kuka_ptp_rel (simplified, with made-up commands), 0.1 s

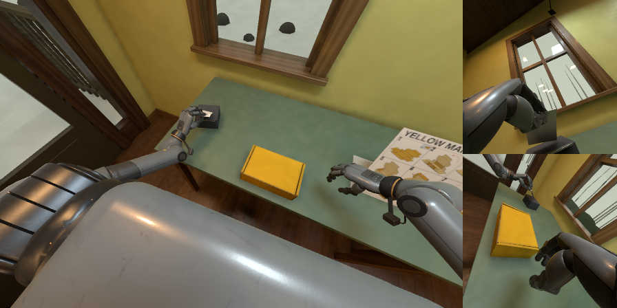R joints -20 71 -4 133 77 -45 -23, 418 -264 154, 6 7 -100, 62 78 9, 30, tips 17 23 124, 26 70 124, 6 69 124, -15 71 121. L joints -10 54 -30 100 66 44 -8, 551 341 145, 89 -28 -37, -41 -12 -91, 0, tips 17 -39 123, 24 -50 124, 6 -54 124, -13 -55 120. Torso joints 728. Base. Head 21 60. Camera 112 24 686, 46 18 -87, 36 -93 0

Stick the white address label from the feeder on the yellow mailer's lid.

R: GRIP(29.5)
L: PTP_REL {A1 -2.60, A2 0.82, A3 2.74, A4 4.05, A5 1.83, A6 -1.65, A7 -2.13}
L: GRIP(0.6)
